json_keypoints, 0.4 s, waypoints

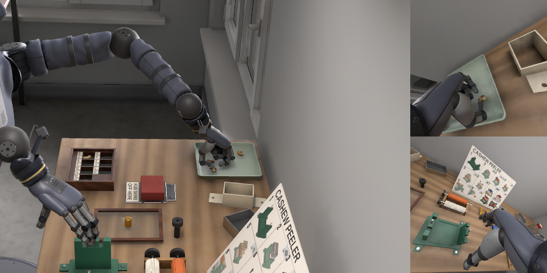R 503 -404 214, 0 0 -100, 100 0 0, 96, tips 15 -12 123, 21 106 124, 4 106 125, -13 107 122, -28 104 102. L 691 227 17, -9 -5 -99, -87 -48 11, 12, tips 17 -28 106, 17 -66 108, 6 -43 74, -10 -40 66, -22 -39 60. Base. Camera 988 -1451 1121, -17 85 -51, 97 23 6
{"right": {"points": [503.7, -403.2, 334.5, 445.5, -403.6, 214.6, 561.5, -403.5, 214.4], "thumb": [15.0, -12.0, 123.1], "index": [21.1, 105.6, 124.2], "middle": [4.0, 106.3, 125.3], "ring": [-12.5, 106.7, 121.6], "little": [-28.1, 104.4, 102.2]}, "left": {"points": [702.6, 232.9, 136.2, 677.6, 218.9, 18.6, 705.1, 234.1, 15.2], "thumb": [17.3, -28.1, 106.4], "index": [17.3, -66.1, 108.0], "middle": [6.4, -43.3, 73.9], "ring": [-9.8, -40.1, 65.9], "little": [-21.5, -38.9, 59.7]}, "base": [0.0, 0.0, 0.000]}

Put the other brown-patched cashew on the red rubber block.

{"right": {"points": [503.2, -403.1, 334.7, 445.1, -403.5, 214.8, 561.1, -403.5, 214.7]}, "left": {"points": [702.7, 232.3, 119.7, 677.6, 218.4, 2.1, 705.4, 233.6, -1.3], "thumb": [17.3, -27.3, 106.7], "index": [17.0, -65.9, 107.9], "middle": [6.4, -43.1, 73.8], "ring": [-9.9, -40.2, 65.2], "little": [-20.9, -38.7, 59.3]}}
